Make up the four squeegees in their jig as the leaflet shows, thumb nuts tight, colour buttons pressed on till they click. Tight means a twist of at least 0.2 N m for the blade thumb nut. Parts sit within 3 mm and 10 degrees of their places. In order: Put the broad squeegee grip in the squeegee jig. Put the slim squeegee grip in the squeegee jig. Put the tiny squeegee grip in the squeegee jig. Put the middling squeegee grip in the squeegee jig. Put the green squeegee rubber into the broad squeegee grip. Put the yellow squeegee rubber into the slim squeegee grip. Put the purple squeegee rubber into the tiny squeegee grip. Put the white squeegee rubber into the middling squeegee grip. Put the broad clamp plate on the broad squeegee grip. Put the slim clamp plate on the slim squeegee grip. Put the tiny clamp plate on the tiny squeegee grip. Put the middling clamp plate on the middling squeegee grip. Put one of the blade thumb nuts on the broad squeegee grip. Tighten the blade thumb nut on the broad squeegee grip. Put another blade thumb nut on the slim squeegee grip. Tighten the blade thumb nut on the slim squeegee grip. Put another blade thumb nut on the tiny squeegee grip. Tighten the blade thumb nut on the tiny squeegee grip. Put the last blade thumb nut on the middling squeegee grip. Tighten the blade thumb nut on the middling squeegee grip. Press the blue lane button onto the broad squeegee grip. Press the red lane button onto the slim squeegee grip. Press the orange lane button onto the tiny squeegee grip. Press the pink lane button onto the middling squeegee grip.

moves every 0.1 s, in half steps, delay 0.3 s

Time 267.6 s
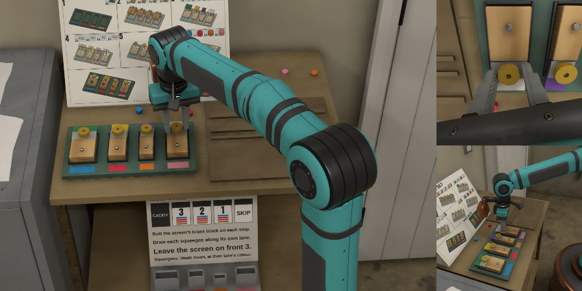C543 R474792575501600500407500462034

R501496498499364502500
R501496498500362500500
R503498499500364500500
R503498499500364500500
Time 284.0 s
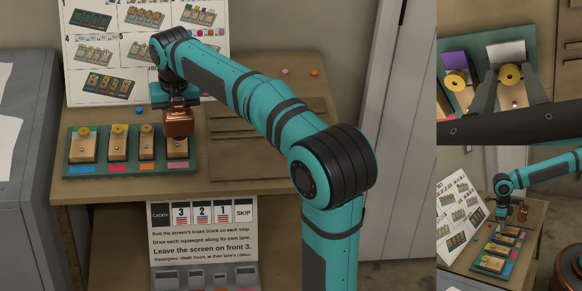C543 R474792575500600500599500515034

hold
R501498498500506500500
R501498498500540500500
R501498498500582500500
R501500498500616500500
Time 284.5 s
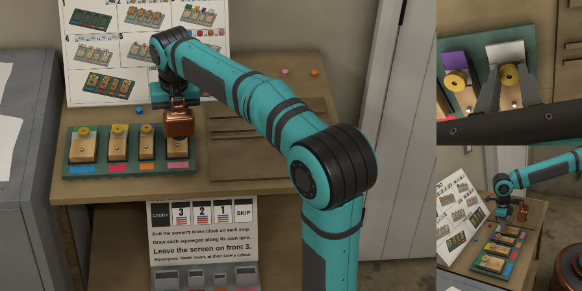C543 R474792575500600500599500515024

R501500498500628500500
R500500500502630501500
R500500500500630500500
R500500500502630501500
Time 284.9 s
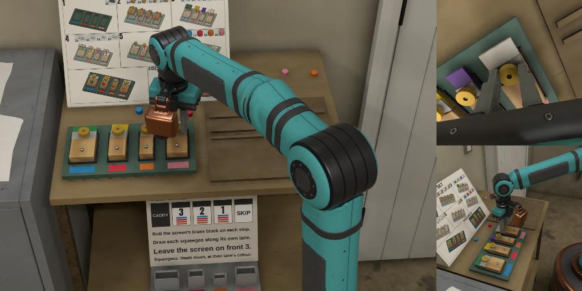C543 R474792575500600500594500466024

R501500498500630500500
R501500498502630501500
R501500498502630501500
R500500500502630501500
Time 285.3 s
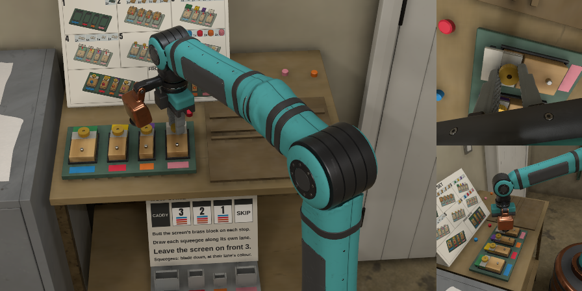C543 R474793575500600500542500409024

R500500500500630500500
R500500500500630500500
R502500501500632500500
R502500501502632501500
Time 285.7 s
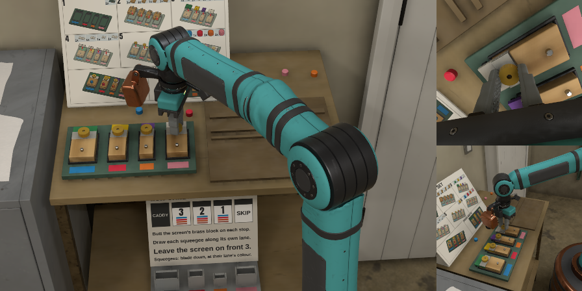C543 R474793575500600500465500406024

R502500501502630501500
R502500501503630499500
R502500501503628499500
R502500501500612500500
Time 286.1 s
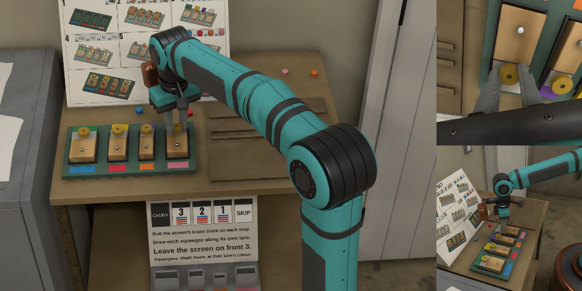C543 R474793575500600499408500460024

R502500501500592500500
R502500501500570500500
R502500501503556499500
R500500500502536501500
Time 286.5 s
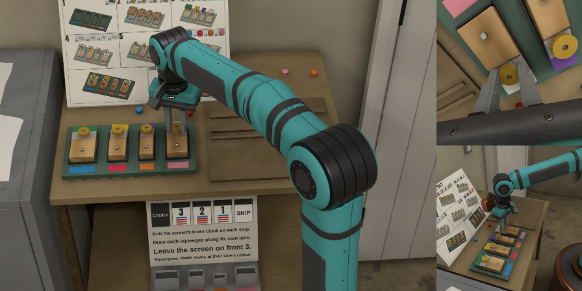C543 R474793575500600500405500531024

hold
R501500498500506500500
hold
hold
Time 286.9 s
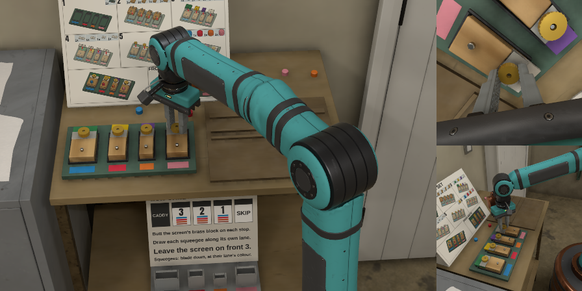C543 R474793575500600500419500558025

R501500498500500500514
R501500498500500500509
hold
hold
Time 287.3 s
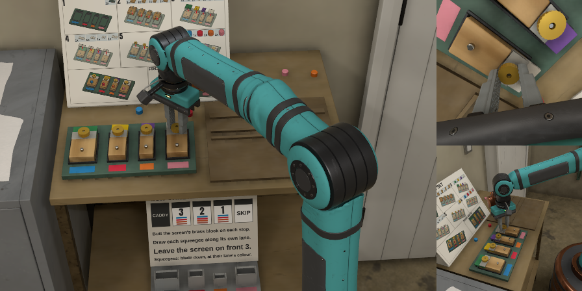C543 R474793575500600500419500559025

R501496498
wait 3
R501498498500500500466
hold
hold
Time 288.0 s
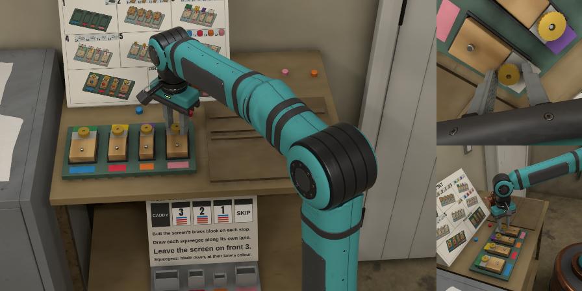C543 R474793575500600500419500559034

hold
R501498498500508500500
R501498498500524500500
R500498500500538500500
R500498500501544503500
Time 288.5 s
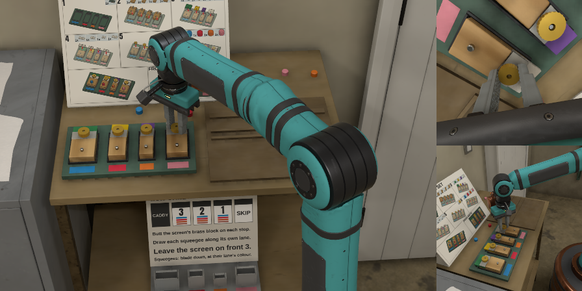C543 R474793575500600500419500559025

R500498500501536503500
hold
R500498500500508500500
hold
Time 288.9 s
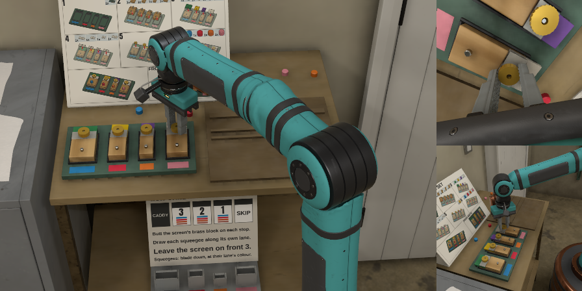C543 R474793575501600500431500572026

hold
R501498498500532500500
R501498498502560501500
R501498498502572501500
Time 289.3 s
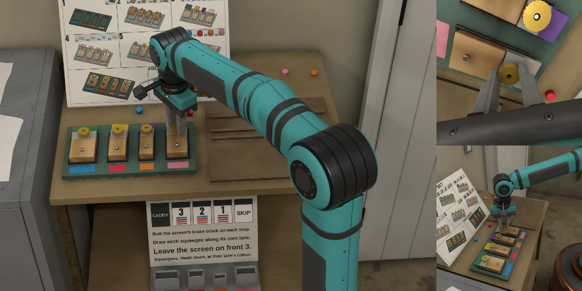C543 R474793575500600500437500578026

R500498500500558500500
R500498500500534500500
R500498500
hold
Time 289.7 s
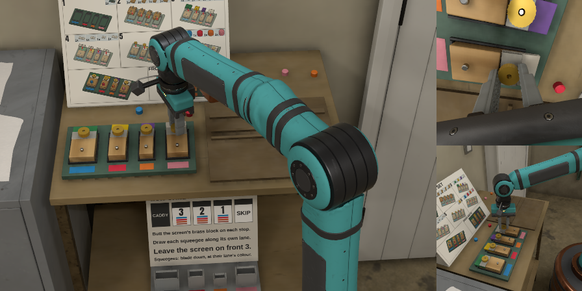C543 R474793575500600500456500590025

hold
R500498500500502500514
R500498500500502500510
hold
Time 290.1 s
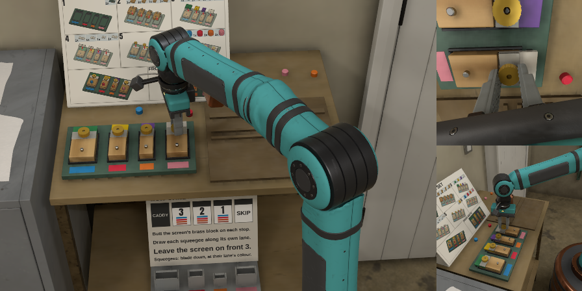C543 R474793575500600500474500597024

hold
hold
hold
R503482499
R501466498500494500500
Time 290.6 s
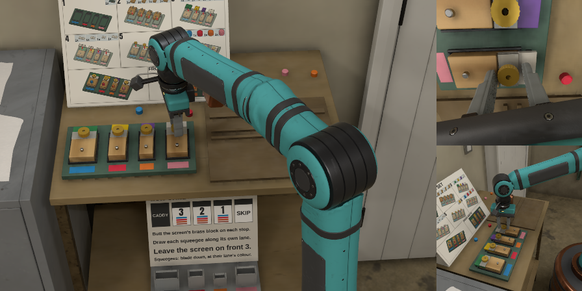C543 R474793575500600500475500597034

R496460505500472500500
R489468511500442500500
R483482521500412500500
R479488524500392500492
R477492525500382500500
